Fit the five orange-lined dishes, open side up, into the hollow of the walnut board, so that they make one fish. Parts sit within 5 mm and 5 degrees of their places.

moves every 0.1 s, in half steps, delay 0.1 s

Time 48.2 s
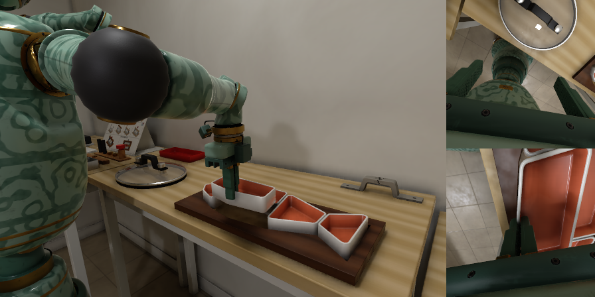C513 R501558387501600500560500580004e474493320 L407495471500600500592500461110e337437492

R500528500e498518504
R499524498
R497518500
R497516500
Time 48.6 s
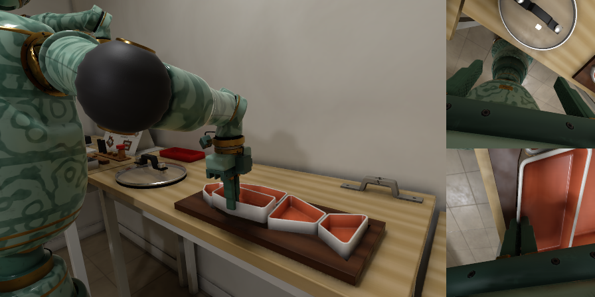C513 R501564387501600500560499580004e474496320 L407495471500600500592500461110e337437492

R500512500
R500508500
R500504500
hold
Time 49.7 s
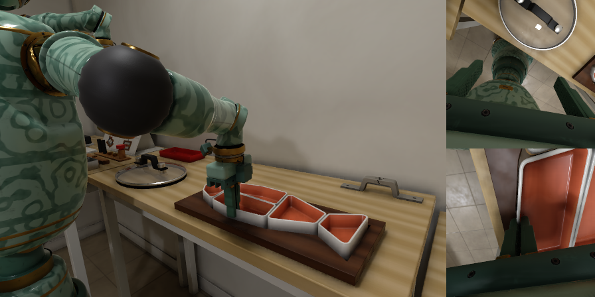C513 R501568387501600500560499580004e474497321 L407495471500600500592500461110e337437492

hold
hold
hold
R499494498
R497482500
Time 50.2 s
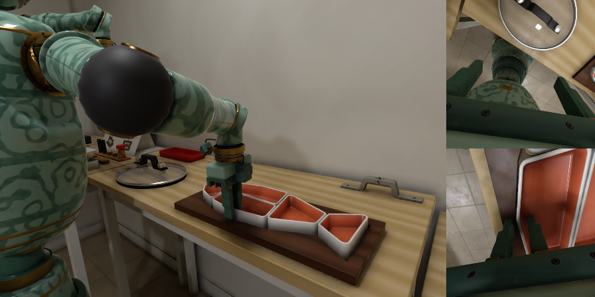C513 R501568387501600500560499580022e475497321 L407495471500600500592500461110e337437492

R498462501e499488496
R500440500e498484494
R498420504e503476497
R497410508e510466499
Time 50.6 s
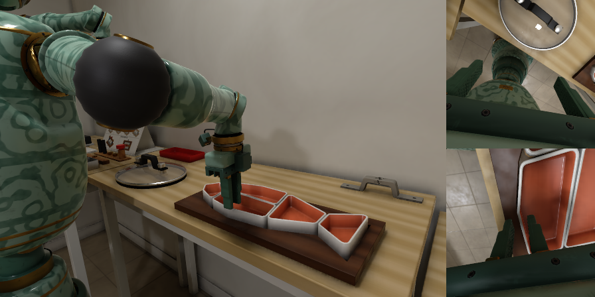C513 R501558387501600500560499580022e474493320 L407495471500600500592500461110e337437492

R492406518500500500540e517460507 Le502498499
R484412530500500500540e528460520
R476430548498500501540e543464531
R469456567498500501526e559472552
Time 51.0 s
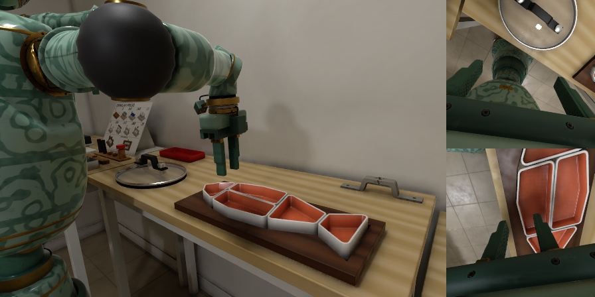C513 R499539392502600500560499580062e480485323 L407495471500600500592500461110e337437492

R465478573
R469494565
R475498551
R484500530
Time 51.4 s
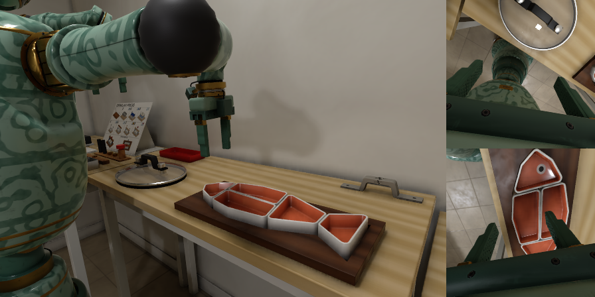C513 R493535405501600499560500580080e489482333 L407495471500600500592500461110e337437492

R490498516
hold
hold
hold
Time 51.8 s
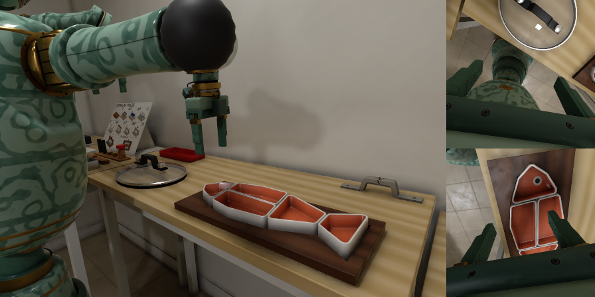C513 R490535410501600500560500580080e493481337 L407495471500600500592500461110e337437492

hold
hold
hold
hold
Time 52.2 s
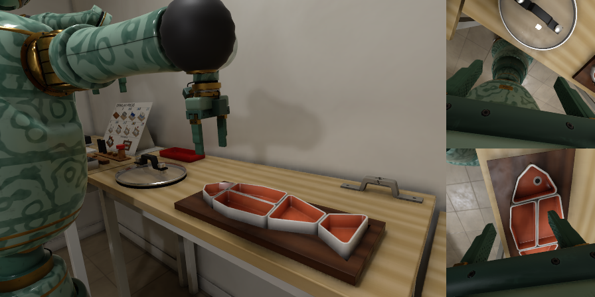C513 R490535410501600500560500580080e493481337 L407495471500600500592500461110e337437492

hold
hold
hold
hold
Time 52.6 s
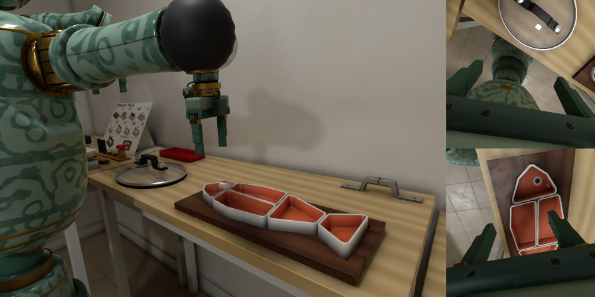C513 R490535410501600500560500580080e493481337 L407495471500600500592500461110e337437492

done
